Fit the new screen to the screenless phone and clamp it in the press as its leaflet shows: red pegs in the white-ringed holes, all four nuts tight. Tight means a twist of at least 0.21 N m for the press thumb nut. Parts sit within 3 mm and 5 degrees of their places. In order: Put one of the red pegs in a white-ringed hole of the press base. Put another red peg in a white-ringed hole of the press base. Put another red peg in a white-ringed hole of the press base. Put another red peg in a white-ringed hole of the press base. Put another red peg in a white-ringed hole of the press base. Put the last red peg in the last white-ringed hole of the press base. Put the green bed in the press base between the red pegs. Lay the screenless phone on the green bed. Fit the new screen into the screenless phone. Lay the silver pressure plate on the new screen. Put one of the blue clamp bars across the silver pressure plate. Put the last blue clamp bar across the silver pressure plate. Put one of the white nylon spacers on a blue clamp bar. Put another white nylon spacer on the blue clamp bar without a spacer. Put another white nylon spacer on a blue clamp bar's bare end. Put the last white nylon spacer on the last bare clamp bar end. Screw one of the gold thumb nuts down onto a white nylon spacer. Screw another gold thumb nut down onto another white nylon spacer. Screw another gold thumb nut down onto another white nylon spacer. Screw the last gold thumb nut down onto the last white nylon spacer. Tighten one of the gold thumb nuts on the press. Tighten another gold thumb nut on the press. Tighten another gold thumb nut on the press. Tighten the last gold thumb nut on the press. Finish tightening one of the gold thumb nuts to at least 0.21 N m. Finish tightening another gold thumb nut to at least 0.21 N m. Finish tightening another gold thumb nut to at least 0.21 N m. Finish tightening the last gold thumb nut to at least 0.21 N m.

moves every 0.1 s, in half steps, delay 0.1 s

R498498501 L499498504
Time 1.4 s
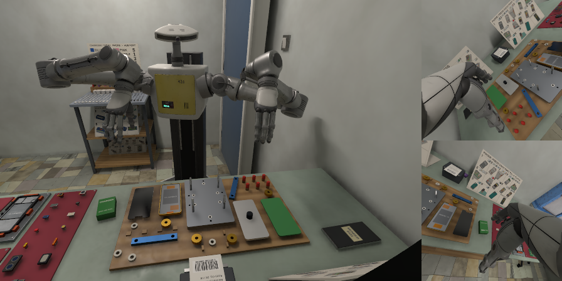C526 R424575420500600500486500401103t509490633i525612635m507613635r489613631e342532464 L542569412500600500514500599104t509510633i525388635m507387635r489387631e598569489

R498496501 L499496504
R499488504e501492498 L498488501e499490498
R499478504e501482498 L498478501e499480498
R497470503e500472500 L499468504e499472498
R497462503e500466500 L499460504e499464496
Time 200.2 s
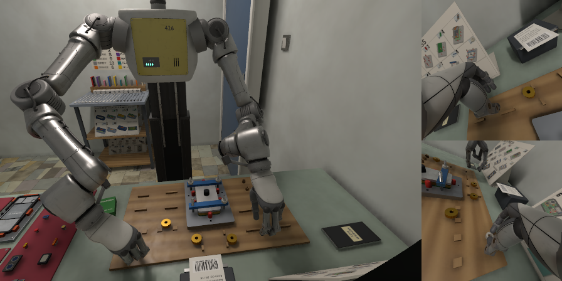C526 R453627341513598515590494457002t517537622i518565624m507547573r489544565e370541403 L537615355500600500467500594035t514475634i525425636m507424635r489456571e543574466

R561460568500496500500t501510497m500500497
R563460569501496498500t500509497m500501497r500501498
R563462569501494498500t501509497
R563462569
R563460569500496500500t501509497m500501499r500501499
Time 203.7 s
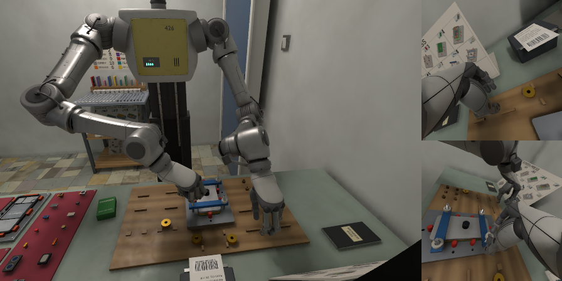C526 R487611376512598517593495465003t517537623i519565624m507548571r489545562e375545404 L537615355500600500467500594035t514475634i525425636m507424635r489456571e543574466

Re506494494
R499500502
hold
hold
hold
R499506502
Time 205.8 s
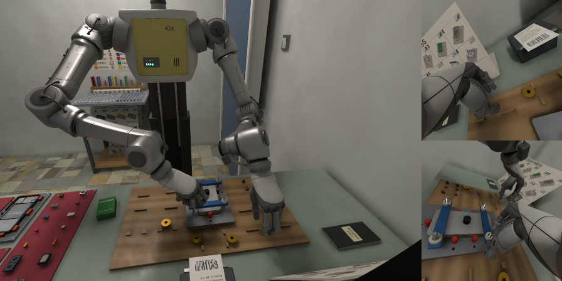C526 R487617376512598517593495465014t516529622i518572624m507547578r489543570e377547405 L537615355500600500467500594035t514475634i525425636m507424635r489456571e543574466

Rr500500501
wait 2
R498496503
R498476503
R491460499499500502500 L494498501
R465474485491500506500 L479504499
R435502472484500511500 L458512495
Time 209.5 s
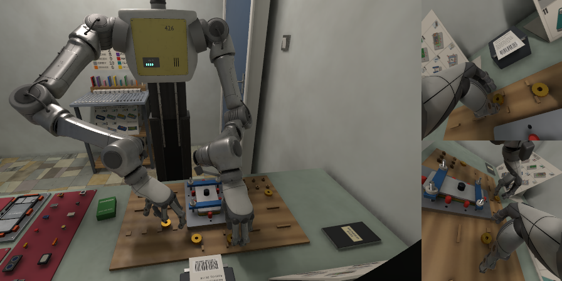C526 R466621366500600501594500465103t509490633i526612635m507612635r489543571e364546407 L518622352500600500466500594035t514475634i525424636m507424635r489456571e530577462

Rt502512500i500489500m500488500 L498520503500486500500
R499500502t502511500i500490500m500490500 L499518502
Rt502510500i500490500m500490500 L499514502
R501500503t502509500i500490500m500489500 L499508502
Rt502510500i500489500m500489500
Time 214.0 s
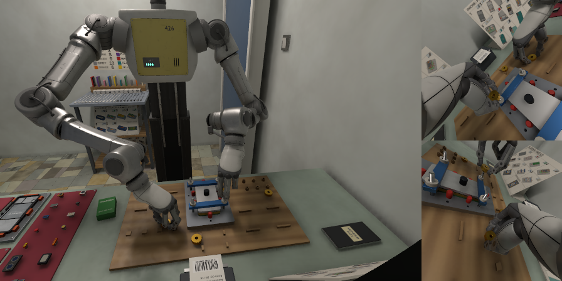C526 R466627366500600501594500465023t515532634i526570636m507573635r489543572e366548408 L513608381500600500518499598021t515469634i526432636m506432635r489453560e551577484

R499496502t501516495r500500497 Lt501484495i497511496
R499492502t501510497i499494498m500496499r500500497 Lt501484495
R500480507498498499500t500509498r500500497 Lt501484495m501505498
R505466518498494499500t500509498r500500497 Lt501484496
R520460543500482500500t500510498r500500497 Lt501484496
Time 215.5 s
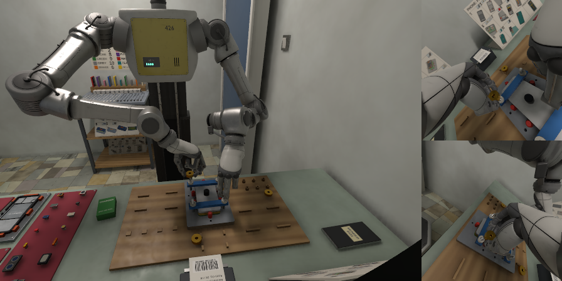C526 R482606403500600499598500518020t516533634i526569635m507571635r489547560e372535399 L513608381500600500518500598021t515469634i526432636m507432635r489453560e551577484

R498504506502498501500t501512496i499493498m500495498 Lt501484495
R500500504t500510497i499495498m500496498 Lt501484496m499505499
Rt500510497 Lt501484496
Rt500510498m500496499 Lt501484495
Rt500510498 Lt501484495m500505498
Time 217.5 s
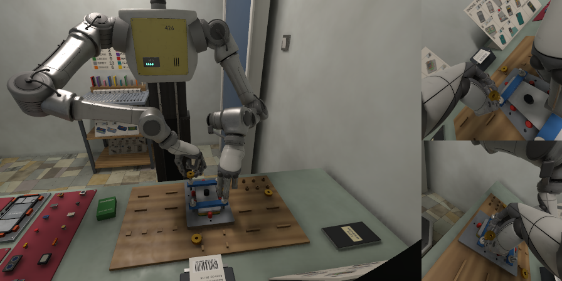C526 R482608404500600500598500519021t516533634i526569635m507571634r488547560e373535399 L513608381499600500519500598021t515470634i526433636m507432635r489453560e551577484

Rt500510497 Lt501484495
R499500502t500510497 L499500502t501484496
R499504502t500510497 L499504502t501484496
R498506503t500510497 L499504502t501484496
R498506503t500510497 L497504501t501484495
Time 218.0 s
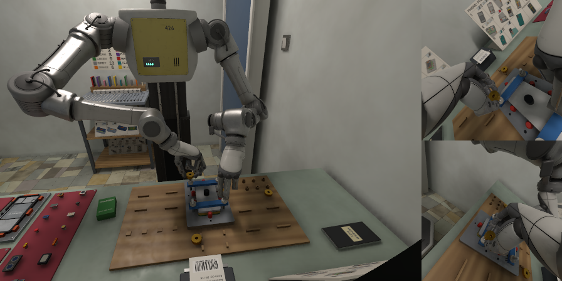C526 R482609404500600501598500519021t516533634i526569635m507571634r488547560e373535399 L513609381498600500519501598021t515470634i526433636m507432635r489453560e552577485

R499504502t500510497 L497504501t501484495
R499502502t500510498 L498504503t501484495
R499502502t500510498 Lt501484496
Rt500510498 Lt501484496
Rt500510497 Lt501484496
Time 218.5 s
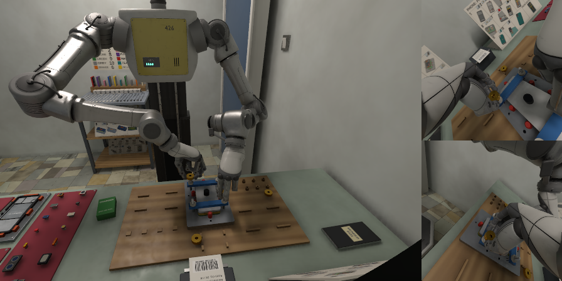C526 R482610404500600500598500519021t516533634i526569635m507571634r488547560e373536399 L513610381498600499519501598021t515470634i526433636m507432635r489453560e551577485

Rt500510497 Lt501484496
Rt500510497 Lt501484496
R498500503t500510497 Lt501484496
R498504503t500509498 Lt501484496
R499508502t500509498 Lt501484496m500504498
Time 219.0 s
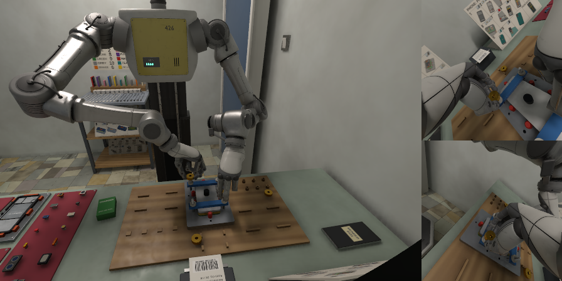C526 R482610404500600500598500519021t516533634i526569635m507571634r488547560e373537400 L513610381498600499519501598021t515470634i526433636m507432635r489453560e551577485

R499508502t500509498 Lt501485496
R499504502t500505498i500498499m500498499 Lt501485496
R499502502498500499500t500501500i500501500m500500501 Lt501485496m500504499
Rt500499500m500501500 Lt501485496
R500498500i500501500m500501500 Lt501485496
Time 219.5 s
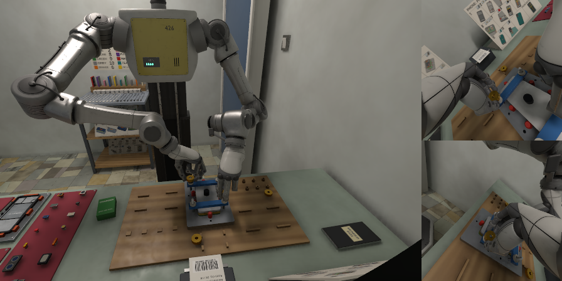C526 R482612404500600500598500519023t515531634i526570635m507571635r488547560e374538400 L513610381498600499519501598022t515470634i526433636m507432635r489453560e551577485

L499500502t501485496
L499506502t501485496
Ri500497500m500498501r501496511 L499508502t501485496
Ri500496500m500496501 L496508502499500497500t501485496
R501500503500524500500 L496506502500524496500t501485496
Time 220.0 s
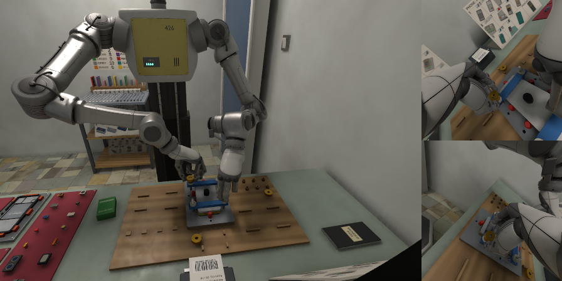C526 R482612404500600500598500519024t515530634i526570635m507571635r489544566e374538400 L513611381498600499519501598022t515470634i526433636m507432635r489453560e551577486

R500500504500568500500i499500500m500499500 L496504502502570497500t501485496
R498500503500600500500t501508498i499498499m500498498r500501500 L499500502501602498500t501485496i498510497
R499498502498614499500t501514497i499496499m500495498r500500497 L501498503499612502500t501485496i498509497e592396426
R500498500497616501500t502517496i499492498m499492497 L502498501501612503500t501485496
R498498499497616501500t501516496r500500497e570600606 L502498501503614502500t501485496e521420400
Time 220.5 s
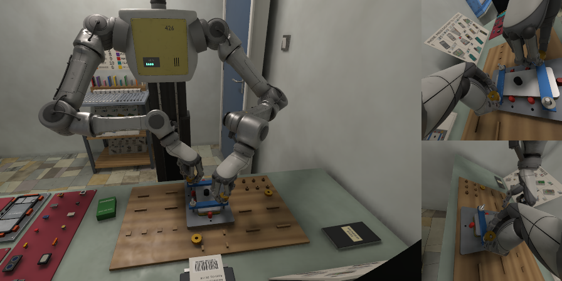C526 R482612404500600502586501449022t515531634i526569635m507571635r489543569e371562418 L512612381501600499580499560021t515470634i526434635m507432635r489453560e568561476

R498498499496600502500t501508498i499497499m500496498r500501500 L502498501503600502500t501492498i499505498m500502499
R497498501496574502500t500499500i500501500m501500500r500500502 L500498500501574503500t500501500i500501500m500501500
R497498501496522502500t500499500m501501500 L500498500501520503500i501500500m500499500
R499498502497452501500t500499500i500501500m500502500e460470455 L500498500502450501500t500501500i499500500
R499498502497404501500i500501500 L499498502501404498500t500501500i499500500m500499500
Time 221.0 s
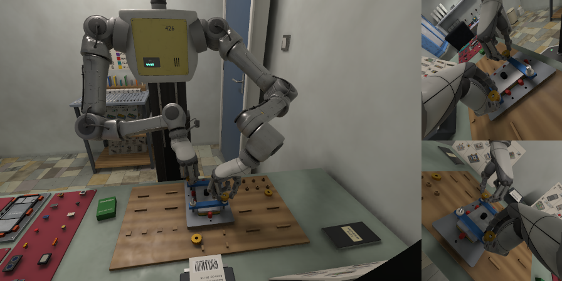C526 R483612404500600501546501411025t515529634i526570635m507571635r489543570e385578437 L513612381500600500600500510024t515471634i527432636m507430636r489453560e570549459

R496498502500386500500 L499498502500388500500t500502500i499500500m500499500e495560589
R496496502501384498500 L497498501497386501500i500500499
R497496501504384498500 L497498501498386499500t500501500e426602579
R497496498504400498500t501504500i500496500m500496500r500500501 L497498501498400499500t501496501i500502500m500504500r500503511
R496494495504428498500t501506500i500495500m500495500 L499498502497424498500t501495500i499500500m500506499
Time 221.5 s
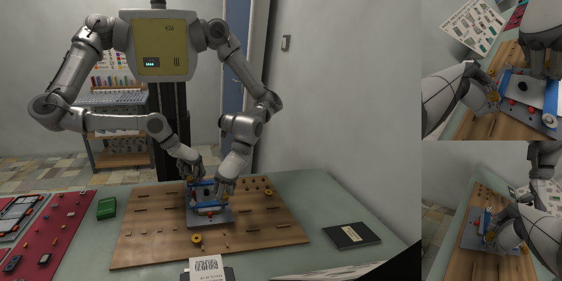C526 R483613404499600499600501492026t515529634i526570635m507572635r489543570e371554411 L512612381499600502546499589027t515472634i526431635m507429636r489453561e565566479

R498494499504482498500t500501500i500495500m500495500r500500501 L498498503497478498500t501495500i500499500m500506500r500502509
R499496502503550499500t500505499i499497499m500499499 L498498503497550498500i499502499m500502499
R500498504501594498500t501511497i498494498m499497498r500501498 L498498503499596497500t501490498i499506499m500504498r500500499
R499498502498612499500t502518495i498493497m499494497r500500497 L501498503500610500500t501484495i499508498m500507496r500500497e586392422
R499498502498616499500t502518495i498492497m499493497r500500497 L502496501501614503500t501483495i499508498m500509496
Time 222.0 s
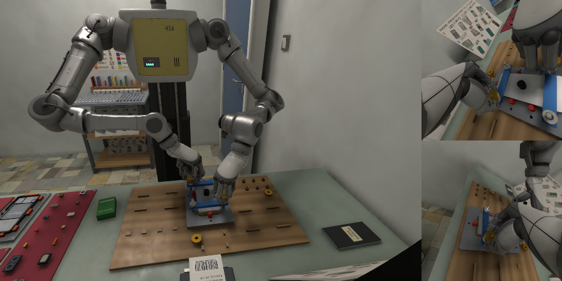C526 R482613404500600501595501468022t515531635i526568636m507570635r489544570e370554412 L512613381501600500566499575022t515470635i525432635m507431636r489456571e566565479

R499498502497616501500t502517495i498491497m500492497r500500497e569598603 L500496500501614503500t501484496r500500497e517420399
R500496500497602501500t501508498i499495499m500496499r500500499 L499496502502600501500t500492498i499504499m500504498r500500499
R497496501497576501500t500499500i500499500m501500500r500500502 L497494501502574501500t500501500i499500500m499500500r500500502
R497496501496520502500t500499500i500501500m500501500r500500502 L497494501502520501500i500499500
R499496502496450502500m500501500e461468454 L497496501502450501500t500501500m500499500
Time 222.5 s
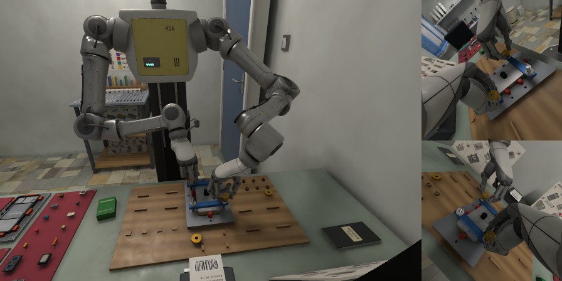C526 R483612404501600501539501408024t515530634i526569636m507571635r489543568e384578437 L513613381500600499600500503023t515470634i525431635m507431635r489456569e571547458

R498498503497404501500t500499500i500501500m499501500 L499498502501404498500t500501500i500499500
R496498502500388500500i500502500m500502500 L498498503500390500500m501499500e500560590
R497496501503384499500t500499500 L496498502497386501500t500502500m500499500
R499496502504384498500 L496498502497386501500t500501500
R498496499504400498500t501505500i500495500m500496500r500500503e504358389 L497498501496400500500t501496500i500501500m500501500r500500501
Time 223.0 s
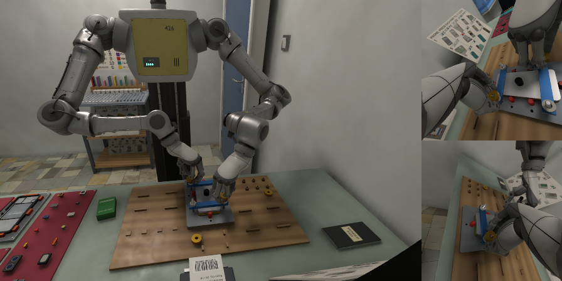C526 R482613404498600499596501473027t515528634i526571636m507572635r489544569e371561417 L513612381500600501562499579027t515472634i525429636m507428636r489456570e571558475

R497494498504428498500t501506500m500495500 L499498502497426498500t501494500
R497494498504480498500t500501500i500494500m500495500r500500502 L498498503498480499500
R499496502503548499500t500503499i500498499m500499499 L496500502499550497500t500495499i500503499m500503499
R498498503501596498500t501509497i499495498m500497498r500500499 L497498501499596497500t501490497i499506499m499506498r500500497e582410443
R497498501498614499500t502516496i498493498m500494498r500500497 L500498500500610500500t501484495i499508498m499508497
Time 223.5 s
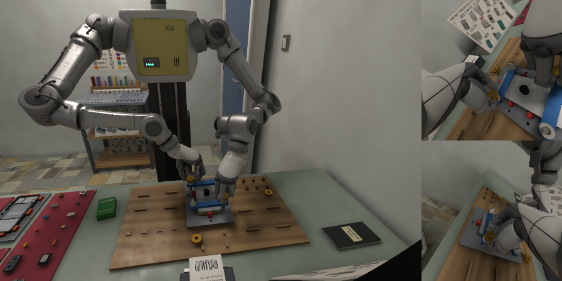C526 R482612404499600500599501488023t515530635i526568636m507570636r489544572e371546405 L512613381501600501549499587023t515469635i526431635m507430636r489456571e564568481

R499498502498616499500t502518495i498491497m500492497 L500496500499614502500t501485495r500500497
R500498500497616501500t502517495r500500497e570602606 L502496501501614503500t501484495i499507498m500508497r500500497e513418402
R500498500497600501500t501508498i499495498m500496498r500500499 L500494500501600503500t500492498i499504499m500504499r500500499
R499496502497574501500t500499500i500501500m500501500r500500502 L497494498501574503500t500501500i500501500m500501500r500500501
R499496502496520502500 L497494498502520501500t500502500i499500500m500499500r500500502
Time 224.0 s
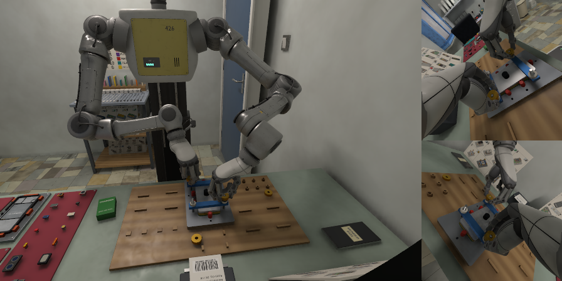C526 R483613404501600501546501411021t515531634i526568635m507569635r489544568e381576433 L513613381500600499600500510021t516468634i525431636m506430636r489456567e573546460

R499498502496450502500t500499500i500501500m500501500e461466454 L497496501503450499500i500499500
R497498501497404501500i500501500m500501500 L499498502501404498500t500501500m500499500
R496496502501388498500t500499500i500502500m500502500 L496498502500390500500i500500499m500499499e503558588
R498496503503386499500 L496498502497388501500
R499498502503384499500i500501500 L496498502497386501500m500499500
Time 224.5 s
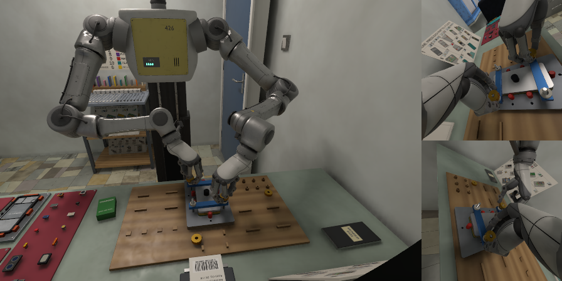C526 R482613404499600499588501452026t515529634i526571636m507572635r489544570e373566423 L513613381500600502577499564026t515471634i526429635m506429635r489456568e575551469

R498496499504400498500t501505500i499495500m500496500r500500501e505356387 L496496502496400500500t501497500i500499500m501503500r500500503
R497494498505428496500t501506500i499494500m500495500 L497498501497426498500t501495500
R497494498504456498500t500501500i499494500m500495500 L497498501498454499500t500498500m500504500
R498494499503480499500t500503499i500498499m500499499 L496498502499480497500t500498499m499500500
R497496501t501509498i499495498m499497498r500500499 Lt501491498i500503500m499502499r500500499
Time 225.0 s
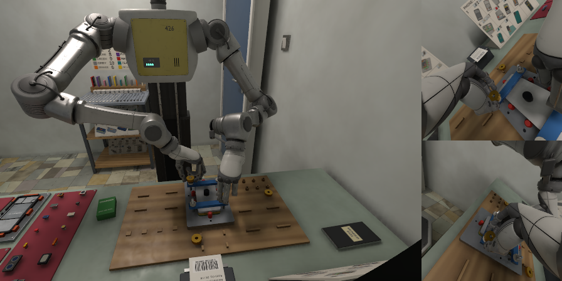C526 R482613404500600499598500518023t515529635i526568636m507570636r489544571e374537400 L513612381499600500519500598025t515471635i526428635m507431635r489456571e560571483

Rt502516496i499492497m499494497r500500497 Lt501485496i499506499m500505498r500500497
Rt502518495i498491497m500493497 Lt501486497
Rt501517495i498490497r500500497 Lt501486496i499505498m500506497r500500497
Rt501517495r500500497 L497498501t501485496m500507497r500500497
Rt501516495r500500497 Lt501485496r500500497
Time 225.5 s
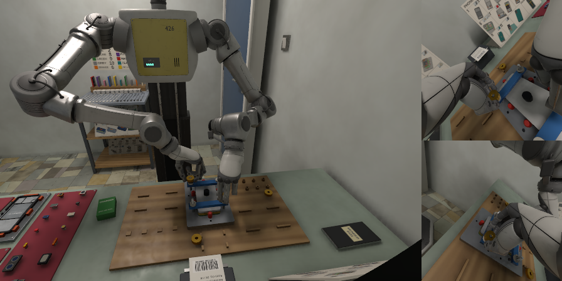C526 R482613404500600500598500519021t515532634i526568636m507569635r489544568e375536399 L513612381500600500519500598022t515469634i525430635m507431635r489456568e559572483

R499494502t501516495m499493498r500500497 Lt501486496m500506498r500500497
Rt501516495r500501497 Lt501485496r500499497
Rt501516496r500501497 Lt501485496r500499497
Rt501517495r500501497 Lt501485496r500499497
R499496502498508499500t501517495 L496498502500506500500t500485496
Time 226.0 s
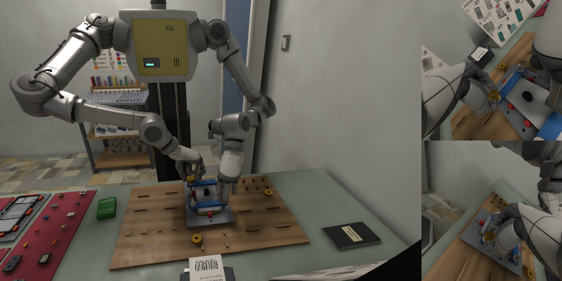C526 R482612404500600500598500519021t515531634i526568636m506569635r489545563e375535399 L513612381500600500519500598022t515468634i525430635m507431635r489455563e559572483

R498496503498544499500t501517495r500501498 L494498501500546500500t500485496r500499498
R498496503500586500500t501517495 L494498501500588500500t500486496
R499496502500610500500t501517495r499502499 L497498501499608502500t500486496r500499499e584390432
R499496502498616499500t501517495 L499498502501614503500t500485496
R499496502496616500500t501517495 L500498500502614501500t500485496r500499500e525406402
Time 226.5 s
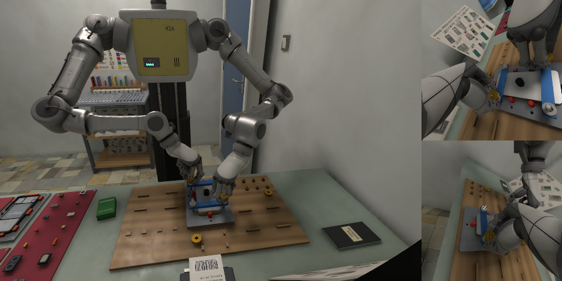C526 R482612404500600501591501458020t515531634i526568636m506568635r489546560e370557413 L513613381501600500573499568021t515468634i525431634m506431634r489454560e572557475

R499496502497610501500t500513497i499493498m500495498 L498498499501608503500t500489497i500503499m500505498
R499496502497588501500t500504499i500497499m500498499 L496496500502586504500t500497499i500502499m500502499
R499494502497554501500t500499500i500501500m500501500 L496496500502554504500t500501500i499500500m500500499r500501500
R498496503496486502500e490488482 L496498502502486501500t500501500i499500500m500499500
R498498503496422502500i499502500m500501500 L498498503501422498500
